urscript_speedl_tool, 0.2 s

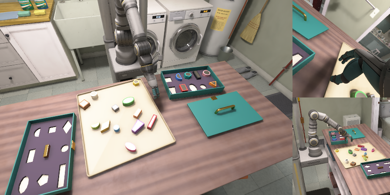R 53 543 498, 16 99 4, 19 1 -98, 50, tips 13 8 104, 20 70 105, 5 71 105. Base. Camera 1478, 1 76 65, 100 -2 0

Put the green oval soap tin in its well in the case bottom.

speedl(in_tool([-0.107, -0.001, -0.009, 0.04, 0.06, -0.19]), a=5)
rq_move(96)
set_thumb([0.000, 0.000, 0.000])
set_index([0.000, 0.000, 0.000])
set_middle([0.000, 0.000, 0.000])
set_base([0.000, 0.000, 0.00])
